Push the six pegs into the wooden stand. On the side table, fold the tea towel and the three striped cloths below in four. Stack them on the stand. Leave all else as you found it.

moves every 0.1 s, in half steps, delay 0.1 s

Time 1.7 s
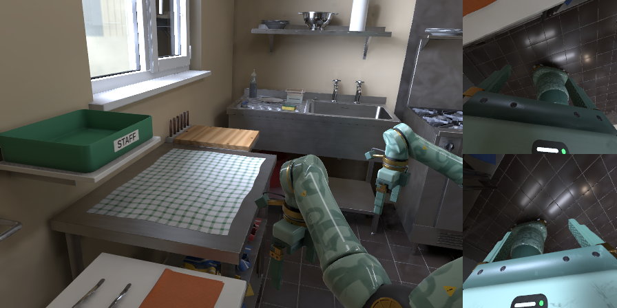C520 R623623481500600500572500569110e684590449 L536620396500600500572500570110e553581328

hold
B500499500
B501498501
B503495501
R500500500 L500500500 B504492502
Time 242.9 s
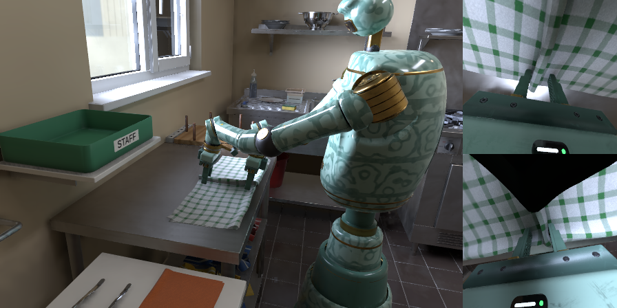C520 R519636537483598504525500597035e575598587 L479637547483598505475500403035e531575487

R500504500500500500497 L500506500500500500497
hold
R501504501499500499492 L500506500499498499490
hold
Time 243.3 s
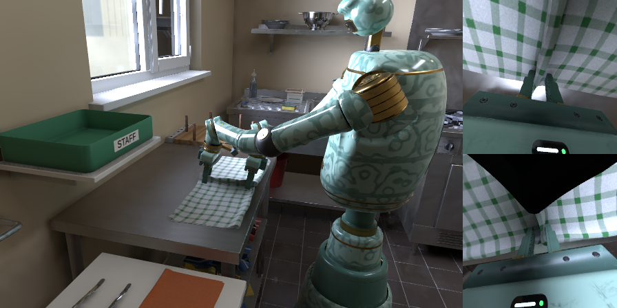C520 R519636537483598505525500597022e575598587 L479637547482598505475500403023e531575487

R500504500500500500500 L499506499500500500500
hold
R500504500500500500493 L500506497500500500493
R500504500500500500493 L499506499500500500493
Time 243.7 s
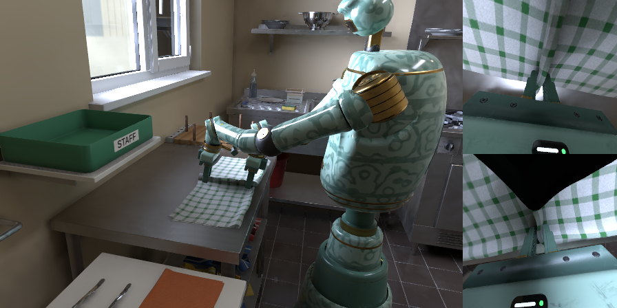C520 R519636537483598504525500597015e576598587 L479637547483598504475500403014e531575487

hold
hold
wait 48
R501486499 L500488497
R501466499 L501468499
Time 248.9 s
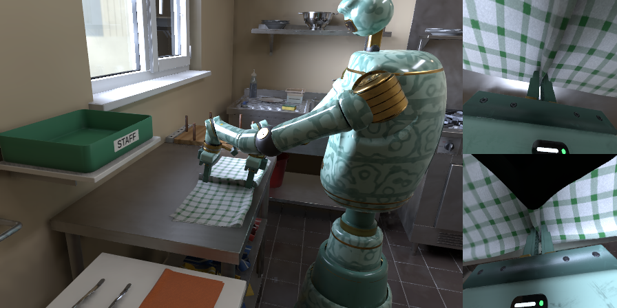C520 R519636537483598504525500597007e576598587 L479636547483598504475500403005e531575487

R501444499500500500495 L501442501
R501428499 L501426501
R500422500500498500500e454454519 L500420500
R500422500e437428540 L500422500500498500500
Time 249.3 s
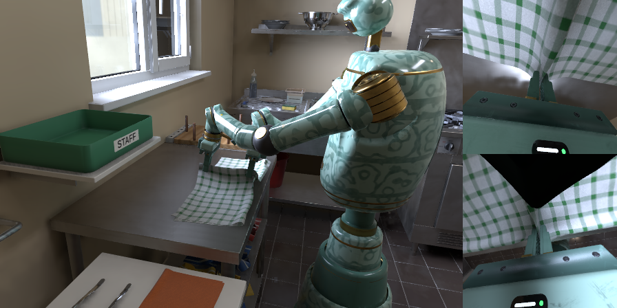C520 R519623536482598504525501597004e572595587 L479624547483598505475500403005e529573485

R500422503501498501500e433410547 L500420500501498501500
R501420501e437400542 L501420499
R503420503501498499500e444394535 L501420499500498503500
R503420503501498499500e455402526 L501420499
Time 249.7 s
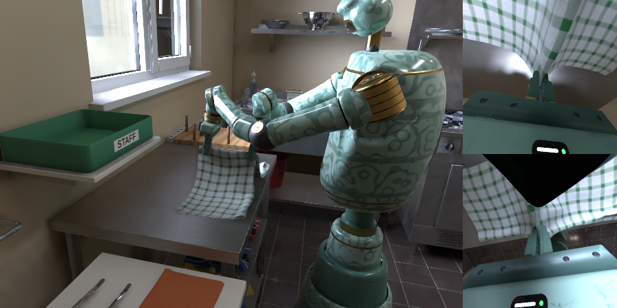C520 R519606537481598504523500597004e559577596 L479607547482598505476501403005e527569484

R503422503501498501500 L500422497500498500500
R500420503501496501500 L501422496501496501500
R502422504503490503500e479416513 L501422496503490506500
R502424507506486506500e485416513 L500424494506486506500
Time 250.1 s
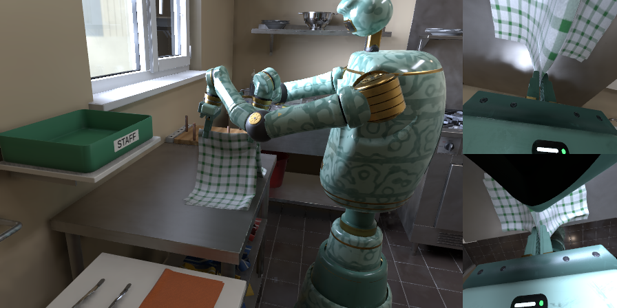C520 R519589537480598505520500598004e551558601 L479590546480598506479502402005e524563485

R499426513509480508500e492430512 L500428489507480507500
R496428518512474508500e499440513 L497428483509474508500e480462475
R498432523512474508500e502448516 L498430479510472510500e474448461
R498434526512474511500e506448520 L498434476510472510500e473442452
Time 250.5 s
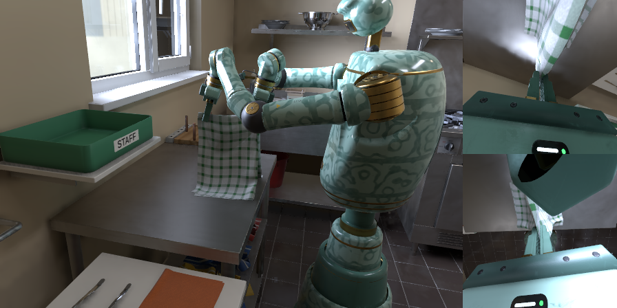C520 R519573541473596507504494600004e549542604 L478574544472596508495507400005e520555482

R496442527512474511500e510450524 L497444475512474508500e479454461
R495452526513472510500e510462521 L495452476512474508500
R492464523514474508500e510472521 L495464482512474508500
R488472521514476508500e509476514 L494472483514474508500
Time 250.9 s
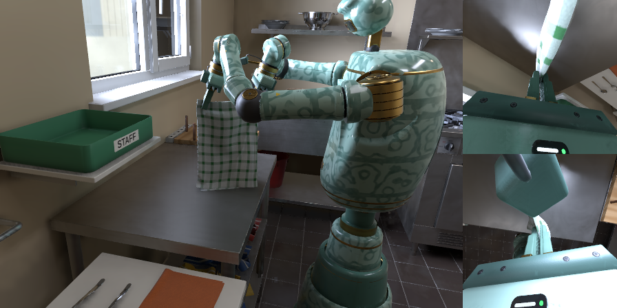C520 R518561546464593509485484598004e551533608 L477562539464593510514516402005e516546473

R485476522516476510500e507488513 L493476485517476508500
R482476522516476510500e507492513 L493478485517476508500
R478478523516476510500e509492514 L491480486516476510500
R474480525516476510500e507502513 L491480486516476510500
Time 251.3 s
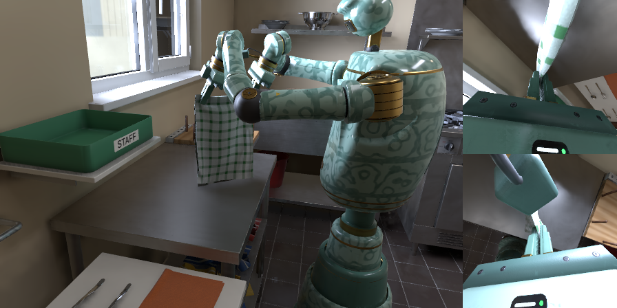C520 R514556551456589512469472591004e553529611 L475557535456589513531529410005e515545468

R471484525517476511500e504516510 L491484486514476508500
R469488523517476511500e504518510 L491486486514476508500
R467490521516476510500e506514511 L491490489516476510500
R467492521516476510500e504528510 L491492492516476510500
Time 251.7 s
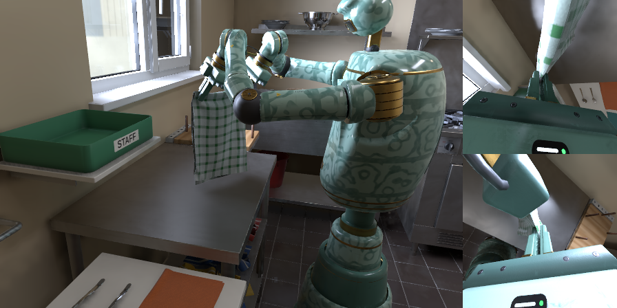C520 R508553557447584514455459579004e554531614 L473554533447584515544542421005e514545464

R464494521519476509500 L490496493517476508500
R459496522520478508500e500534500 L489498495519478507500
R455498521520478508500e501526501 L486498495521478507500
R451498522521478509500 L483498495521478507500
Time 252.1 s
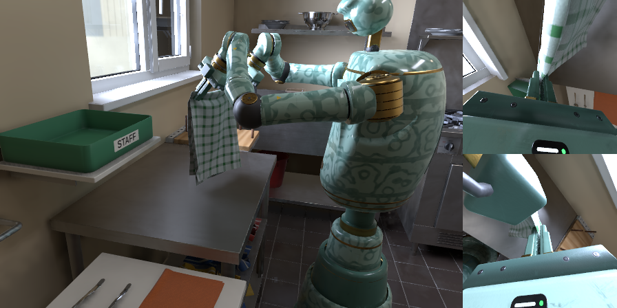C520 R499552561441579516445446564004e555538615 L471553531440578516554555436005e514547462

R447498524521478509500 L480498498521480507500
R444500524521478509500 L476500499521480507500
R441500521520478508500 L475500501521478507500
R437500520520480508500 L473500502521478507500e506522508
